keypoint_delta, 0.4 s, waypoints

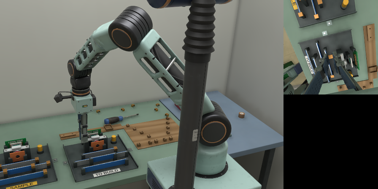R -201 701 1103, 0 100 0, -39 0 92, 14. Base. Camera 803, 1 43 90, 100 -3 0

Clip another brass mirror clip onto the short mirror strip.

R500532476493501512506501486 B500500500
